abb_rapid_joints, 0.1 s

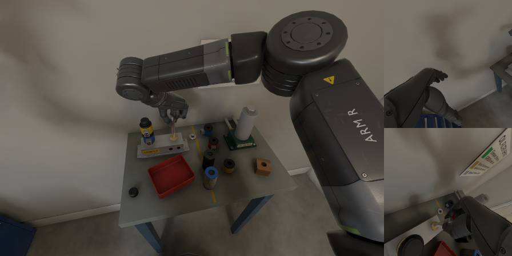R joints 120 5 -113 84 88 -97 129, 538 -45 942, 0 0 -100, 54 -84 0, 1, tips 13 35 124, 16 58 125, 6 45 63, -10 41 57, -22 42 52. L joints 120 63 -64 94 85 -104 29, 468 369 1187, 0 0 -100, -100 0 0, 96, tips 15 12 123, 21 -106 124, 4 -106 125, -13 -107 122, -28 -104 102. Torso joints 216. Base. Head -12 38. Camera 136 -16 1305, 69 -17 -70, -21 -98 3
T_ROB_R: MoveAbsJ [120.2,5.5,-113.2,83.6,87.6,-96.8,129.2], vmax, fine, tool0;
T_ROB_R: g_MoveTo 1.2;
T_ROB_R: Set_thumb [12.9,35.0,124.2];
T_ROB_R: Set_index [16.1,57.7,125.1];
T_ROB_R: Set_middle [6.2,44.7,63.4];
T_ROB_R: Set_ring [-9.7,41.1,57.2];
T_ROB_R: Set_little [-21.8,41.9,51.5];
T_ROB_L: MoveAbsJ [120.4,62.6,-64.1,93.6,84.5,-104.4,28.8], vmax, fine, tool0;
T_ROB_L: g_MoveTo 96.0;
T_ROB_L: Set_thumb [15.1,12.0,123.1];
T_ROB_L: Set_index [21.1,-105.7,124.2];
T_ROB_L: Set_middle [4.0,-106.2,125.3];
T_ROB_L: Set_ring [-12.5,-106.9,121.5];
T_ROB_L: Set_little [-28.1,-104.4,102.2];
Set_torso [216.2];
Set_base [0.0,0.0,0.0];
Set_head [-12.4,38.0];

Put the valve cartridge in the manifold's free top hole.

T_ROB_R: MoveAbsJ [119.2,2.5,-113.6,77.4,92.0,-101.4,135.8], vmax, fine, tool0;
T_ROB_R: g_MoveTo 0.1;
T_ROB_R: Set_thumb [15.0,41.1,122.1];
T_ROB_R: Set_index [17.1,52.7,123.0];
T_ROB_R: Set_middle [6.2,45.2,62.9];
T_ROB_R: Set_ring [-9.8,41.7,56.5];
T_ROB_R: Set_little [-21.5,41.9,51.4];
T_ROB_L: MoveAbsJ [120.4,62.7,-64.0,93.8,84.6,-104.5,29.0], vmax, fine, tool0;
